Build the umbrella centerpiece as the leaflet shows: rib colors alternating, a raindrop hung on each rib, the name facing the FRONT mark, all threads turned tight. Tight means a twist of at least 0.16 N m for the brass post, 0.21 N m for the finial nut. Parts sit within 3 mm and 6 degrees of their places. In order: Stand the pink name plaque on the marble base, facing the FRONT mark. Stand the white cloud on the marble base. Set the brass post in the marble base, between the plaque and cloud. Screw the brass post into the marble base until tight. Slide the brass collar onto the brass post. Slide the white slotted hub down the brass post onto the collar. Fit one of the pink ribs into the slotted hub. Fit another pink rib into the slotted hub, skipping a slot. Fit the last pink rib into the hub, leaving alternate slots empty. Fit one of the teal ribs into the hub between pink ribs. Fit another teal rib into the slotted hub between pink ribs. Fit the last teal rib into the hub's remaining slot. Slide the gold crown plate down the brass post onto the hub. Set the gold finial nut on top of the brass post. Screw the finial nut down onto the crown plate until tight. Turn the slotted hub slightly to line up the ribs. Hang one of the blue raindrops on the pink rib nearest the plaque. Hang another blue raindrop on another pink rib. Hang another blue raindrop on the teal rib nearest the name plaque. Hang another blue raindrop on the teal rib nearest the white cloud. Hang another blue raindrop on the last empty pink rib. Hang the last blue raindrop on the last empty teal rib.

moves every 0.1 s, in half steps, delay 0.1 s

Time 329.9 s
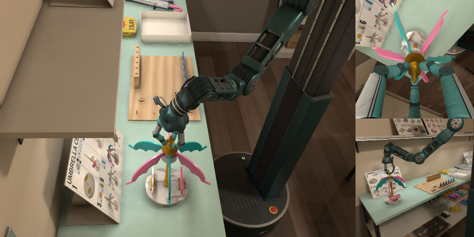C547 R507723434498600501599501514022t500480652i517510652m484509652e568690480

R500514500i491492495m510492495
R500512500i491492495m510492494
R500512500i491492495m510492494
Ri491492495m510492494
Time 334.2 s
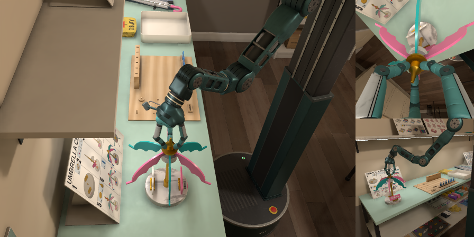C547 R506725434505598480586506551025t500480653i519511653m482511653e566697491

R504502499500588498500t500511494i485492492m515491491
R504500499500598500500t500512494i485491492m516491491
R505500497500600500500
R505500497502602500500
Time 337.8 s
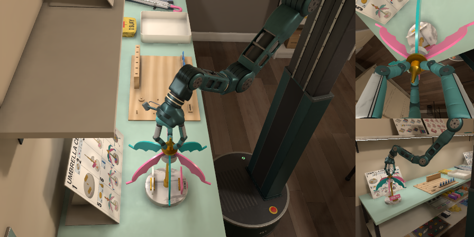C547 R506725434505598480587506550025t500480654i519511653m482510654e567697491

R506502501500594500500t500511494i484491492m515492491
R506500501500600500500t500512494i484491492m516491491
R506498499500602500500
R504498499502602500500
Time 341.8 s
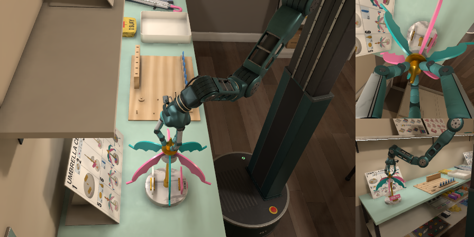C547 R507725434490598481597505476022t500480652i517510652m484509652e572696484

R503498494502602498500
R503498494500602500500
R503498496500596500500
R502498498502564500500
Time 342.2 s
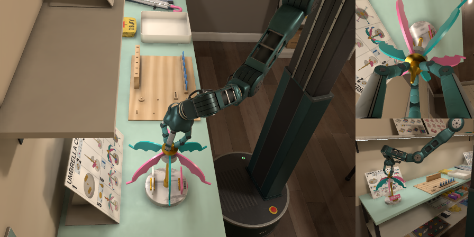C547 R507725434480598492557505418022t500480652i517510652m484509652e569685473

hold
hold
hold
Rt500506498i492496497m508496497
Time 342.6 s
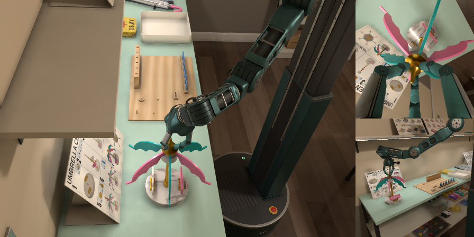C547 R507725434479598499532506406022t500480652i517510652m484509652e566677469

R502498498500492500500t500499500i499500500m501500500
R502498498500460500500i501500500m499500500
R502500500498424500500t500499500i501501500m499501500
R499500504500404500500t500499499i502501499m498501499
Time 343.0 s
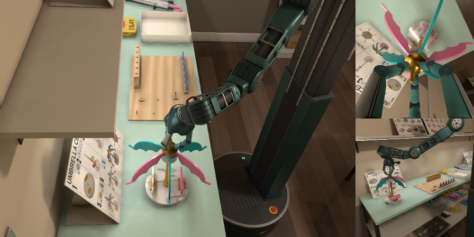C547 R507725433480598497542506410025t500477653i518510653m483510653e567680470

R497500506500400500500t500499499i503502500m497501500
R497500504500400502500t500498499i503502500m497502500
R497502504500400502500i502501500
R497500504500400500500t500499500m498501500
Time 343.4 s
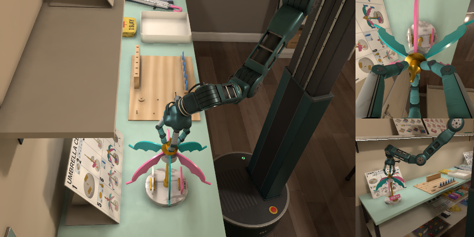C547 R507725434487598484590505457030t500476652i520512652m481511652e572693481

R496500501500400500500m498501500
R496500501500398500500i501500500
R496500501498404500500
R496500501498438500500
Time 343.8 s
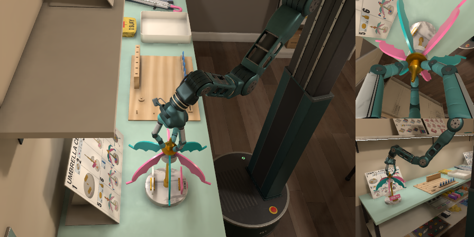C547 R507725434500598480596505526033t500475652i521512652m478512653e569697489

R498500500
hold
R502500500
hold
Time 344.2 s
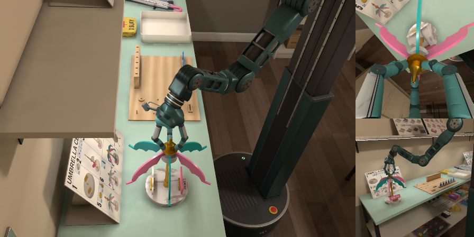C547 R506725434505598480585506552034t500475652i522513652m478513653e566696491

hold
hold
R500502502
hold
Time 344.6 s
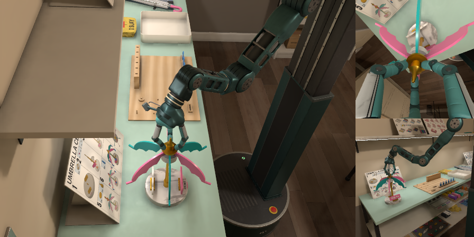C547 R506725434506598480586506551034t500475652i522513652m478513653e566696491

hold
hold
Rt500504500i496498500m505497500
hold
Rt500504500
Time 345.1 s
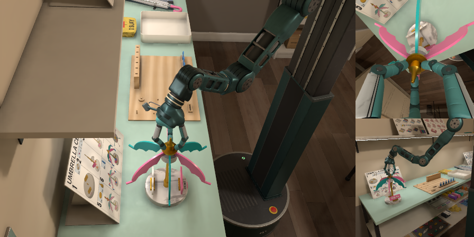C547 R507725434506598480586506551030t500476652i521512652m480512653e566697491

R500498502500508500500t500504500i501500500m505497500
R502500500500540500500t500504500m502499500
R504500501500574500500t500501499i497498499m503498498
R504500499500594500500t500505498i491495497m509495495
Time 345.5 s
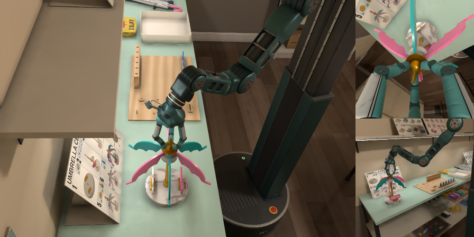C547 R506725434502598479593505535026t500480653i520512652m483510653e567697491

R504500499500600500500t500510495i485492493m514492492
R502498498502602500500t500512495i486492493m515491492
R502498498502602500500
R503498496500602500500
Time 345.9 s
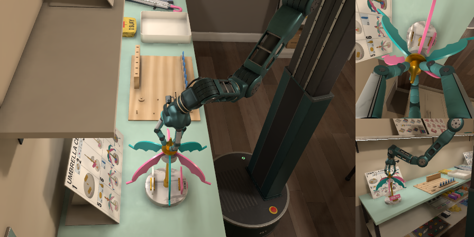C547 R507725434489598483594505467023t500480652i518510652m484509652e572696484

R503496496500600500500t500511495
R503496496500600500500
R500496498502594500500
R502496500502562500500
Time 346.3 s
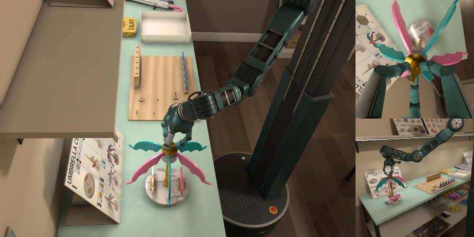C547 R507725434480598494550505413022t500480652i518510652m484509652e569685473

R502496500500526500500
Rt500510496i489493495m511492494
Rt500508496i492495496m509493495
Rt500506497i494496497m507495496
